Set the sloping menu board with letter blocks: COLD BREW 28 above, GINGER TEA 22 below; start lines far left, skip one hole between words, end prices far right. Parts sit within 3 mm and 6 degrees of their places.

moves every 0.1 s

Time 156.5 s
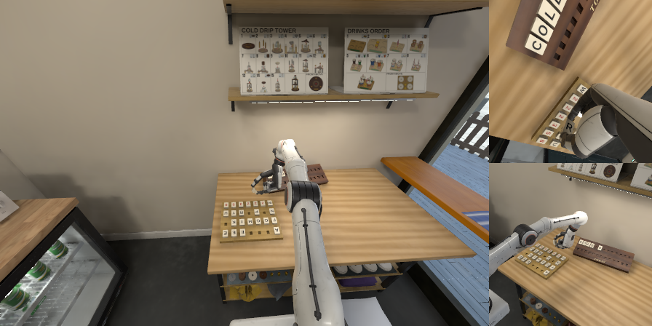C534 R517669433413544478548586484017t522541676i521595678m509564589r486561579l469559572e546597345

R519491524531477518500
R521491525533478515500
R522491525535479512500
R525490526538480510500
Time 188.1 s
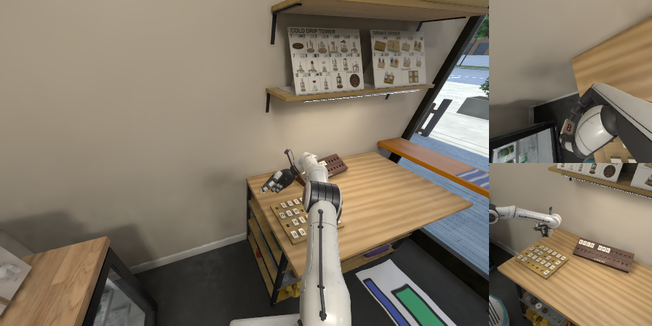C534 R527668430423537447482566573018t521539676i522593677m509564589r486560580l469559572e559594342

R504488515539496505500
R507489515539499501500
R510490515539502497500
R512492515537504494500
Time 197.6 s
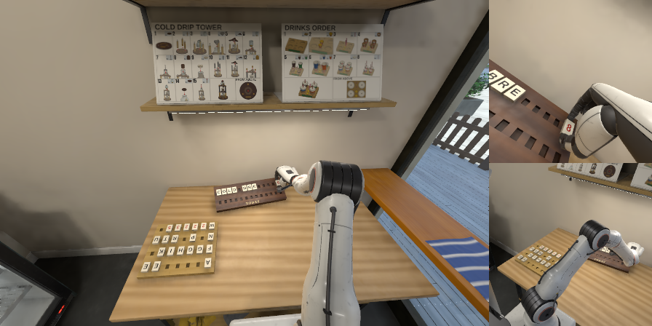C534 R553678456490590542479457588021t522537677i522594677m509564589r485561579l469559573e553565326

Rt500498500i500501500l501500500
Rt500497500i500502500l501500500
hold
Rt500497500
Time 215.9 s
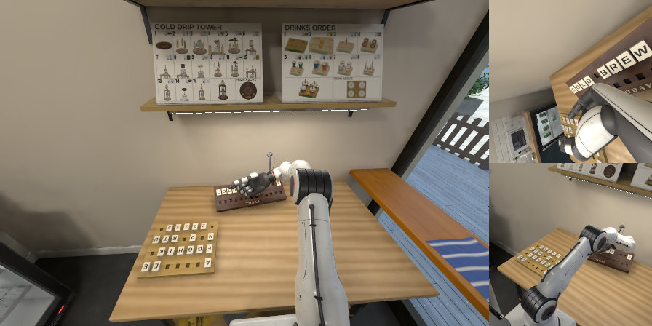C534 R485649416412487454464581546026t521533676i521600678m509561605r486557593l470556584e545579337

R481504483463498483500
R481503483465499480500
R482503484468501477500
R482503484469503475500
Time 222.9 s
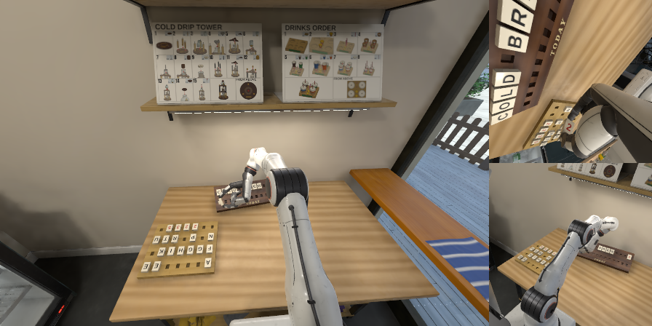C534 R474663404408530475539574446017t521540676i521594678m510563589r486560580l469559572e530578337

R525498516524488528500
R524498516527490526500
R524497516529492524500
R525496516531493522500
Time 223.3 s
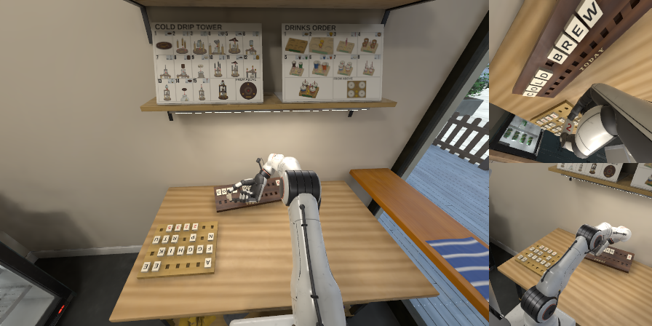C534 R484661411407502464508599486017t521540676i521594678m510563589r486560580l469559572e540582339

R524496516532495520500
R525495517535497518500
R525495517536498516500
R526495517538499512500
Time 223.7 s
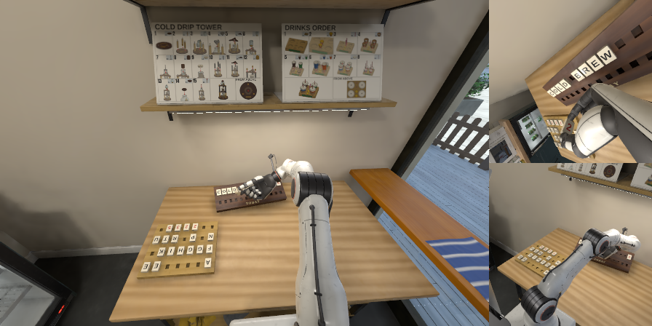C534 R495659418411496455479591535017t521540676i521594678m510563589r486560580l469559572e549584340

R527494517538501509500
R527492515539503505500
R527493515539505502500
R527493514539506498500
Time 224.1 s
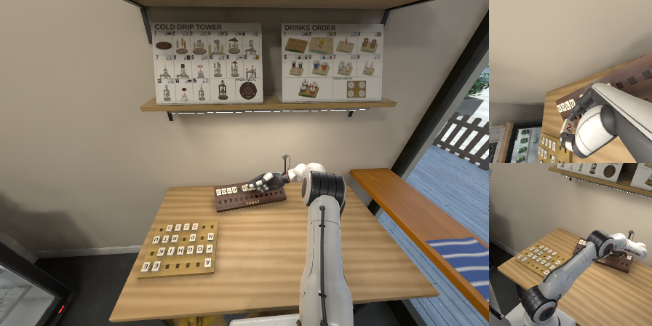C534 R506658425410511457471559576017t521540676i521594678m510563589r486560580l469559572e556581337

R527494514538507493500t499512498m500501500r500501499
R526493513536508489500
R526494512535509486500
R526495512533510482500
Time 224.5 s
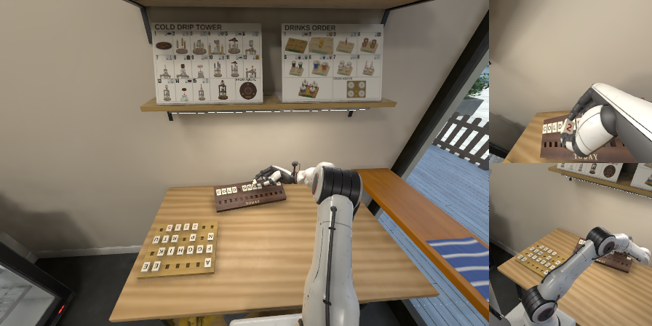C534 R519657434411544485485504599017t519540677i521594678m510564589r486561579l469559572e559572330

R525496512531510478500t502512497
R524497512528510473500
R523500513524510470500
R522502514519510468500
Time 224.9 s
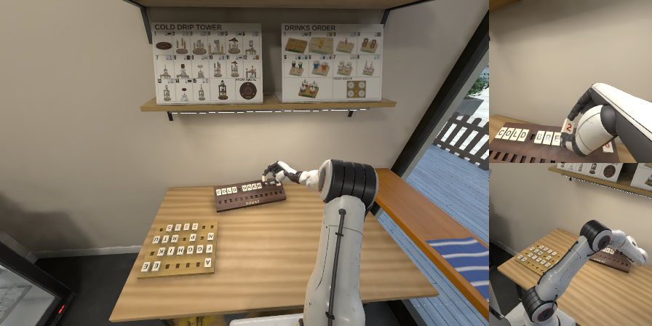C534 R532658442435573522492465593017t520541677i521595678m510564589r486561579l469559572e556561321

R521505514515509466500
R519510514511508465500
R517517514506507469500
R511524510503504478500
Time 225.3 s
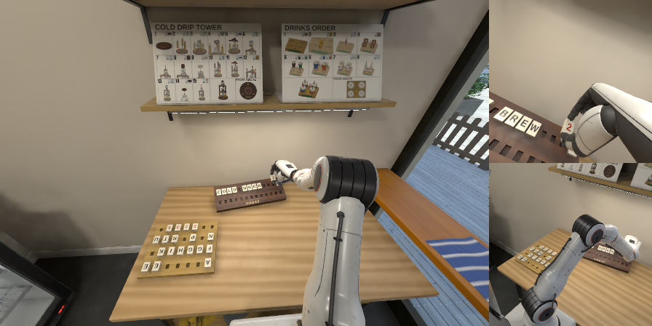C534 R544664450478589541482455588017t520541677i521594678m510564589r486561579l469559572e551557318

R505526505501502487500
R501521503
R498512503
R498506502
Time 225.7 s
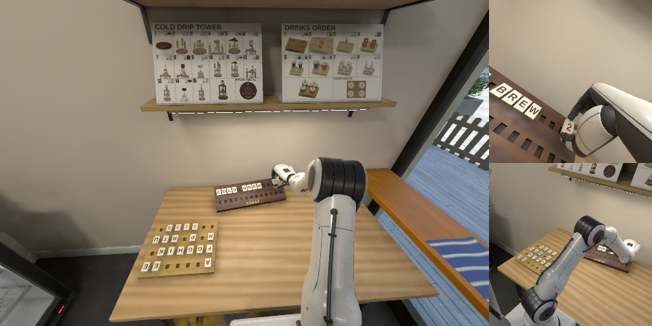C534 R546673452489590541479457588017t520541677i521594678m510564589r486561579l469559572e550560322

hold
hold
R499499499500500499500
hold
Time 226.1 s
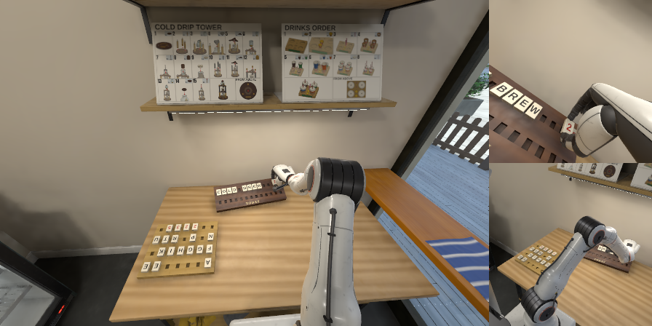C534 R546674453490590542479457588017t520541677i521594678m510564589r486561579l469559572e550561322

hold
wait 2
R500498499
R499498499
hold
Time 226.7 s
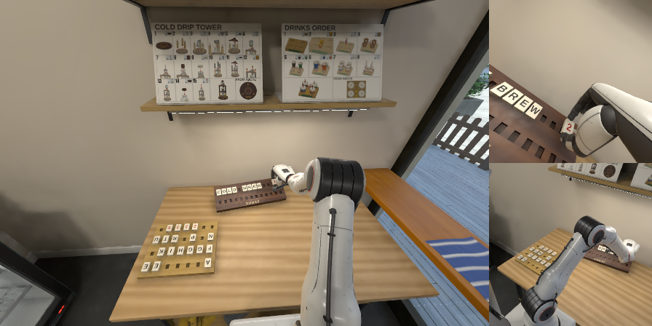C534 R546674453490590542478457588017t520541677i521594678m510564589r486561579l469559572e550560322

hold
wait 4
R500501499
R500503498501501501500
R500503499
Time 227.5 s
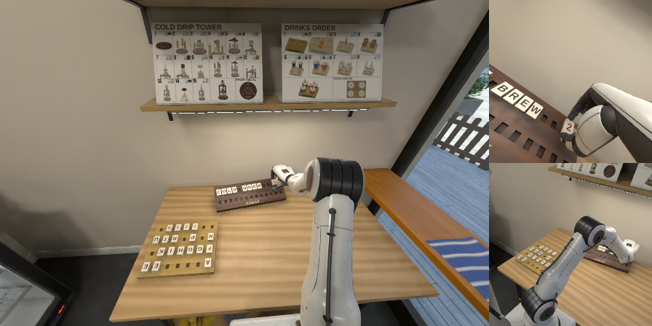C534 R546674453490590542479457588017t520541677i521594678m510564589r486561579l469559572e550561322

R500504500500500500500
R499505502
R499507502
R500505502
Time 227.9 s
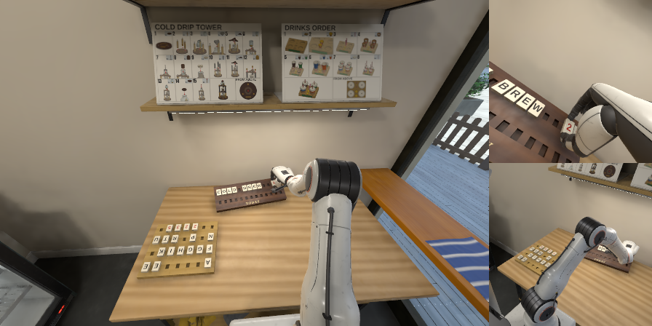C534 R545677453489590542479457588017t520541677i521594678m510564589r486561579l469559572e550562324

R500502501
R500500500
hold
hold
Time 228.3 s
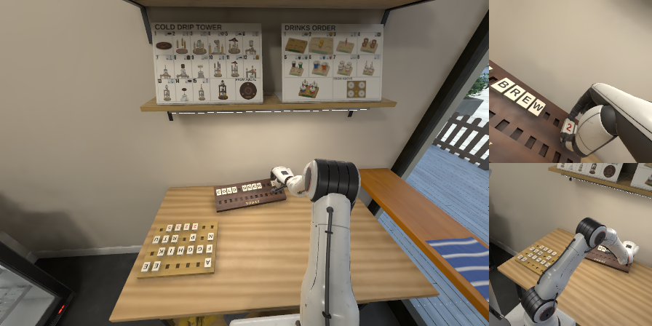C534 R545678454490590542479457588017t520540677i521594678m510564589r486561579l469559572e550563325

Rt502509498i502492499
Rt501503499i501497499
Rt500499500i499500500
Rt499499500i499501500
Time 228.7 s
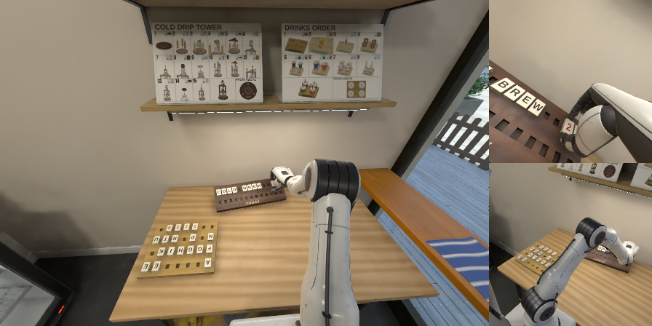C534 R545678454490590542479457588019t521539677i521595678m510564589r486561579l469559572e550563325

Rt500498500i500502500
Rt500498500i500502500
Rt500496500i500504500
Rt500495500i500503500m500499504r500499502l500499502
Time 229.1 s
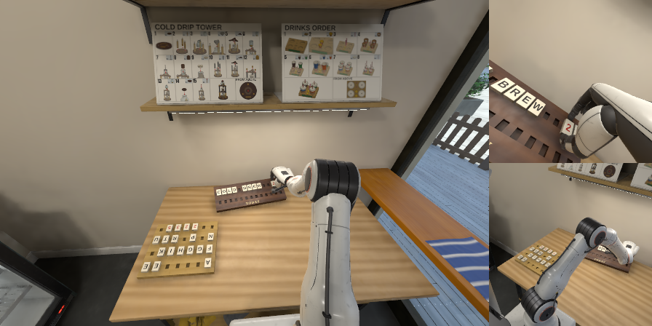C534 R545678454490590542479457588022t520537677i521598678m510564589r486561579l469559572e550563325

Ri500501500m500498509r500495505l501497507
Rt501498500m499497511r500498509l501498505
Rm499499510r500499505l502497505
R500494497m500500503r500500503l501499506
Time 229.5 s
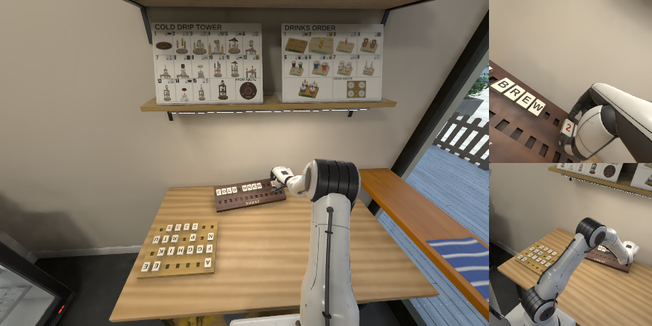C534 R545678454490590542479457588026t521533677i521600678m509561600r486557586l469557578e550563325

R500489494m500500503r500500503
R494482492500499501500m500501503r500500503l500501504
R485478491499497503500r500500503l500500502
R467477489498493505500m500501502r500500503
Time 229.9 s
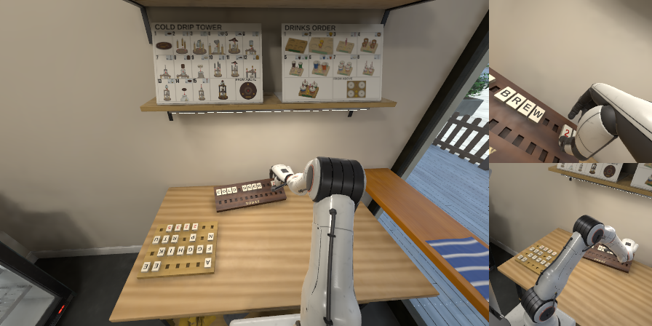C534 R543673452488590542479456587026t521533677i521600678m509561604r486557590l469556583e549559321

R450478488497490508500r500500503
R441480485495489509500
R439481480493489509500
R439482475492488509500
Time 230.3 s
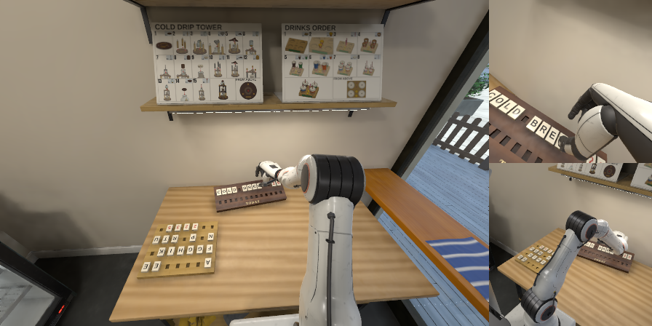C534 R521664445473590534471459586027t521533677i521600678m509562605r486557593l469555584e543554316

R441483471490488508500
R444486466488488507500
R447488462487489506500
R449491457485490504500
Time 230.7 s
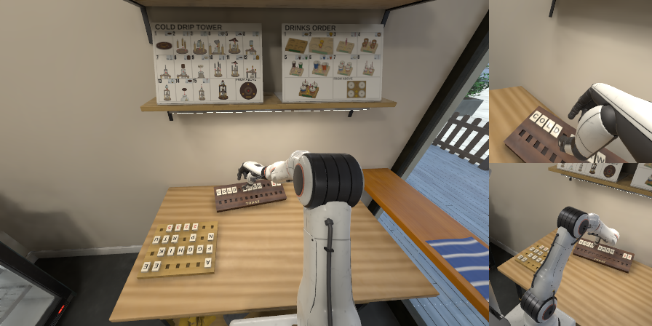C534 R492657429459590512460470586027t521533677i521600678m509562605r486557593l469555584e537550310

R452492454483490502500
R457495451481492500500
R462498448480493497500
R468501445480495494500
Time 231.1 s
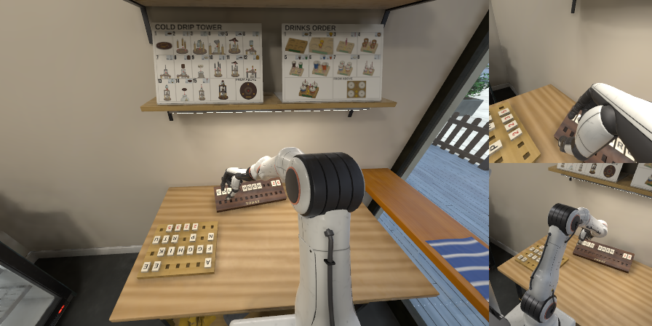C534 R473655406460590483450494586027t521533677i521600678m509562605r486557593l469555584e532546304

R474504446480497491500
R480507446480500487500
R486510449482502484500
R493511455486505482500
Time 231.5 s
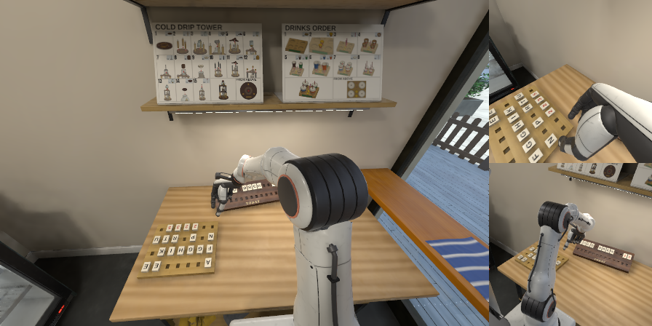C534 R465658382475587458453527584027t521533677i521600678m509562605r486557593l469555584e527543296

R498513461489507480500
R501515467493508479500
R502515474498509479500
R502515481503510480500
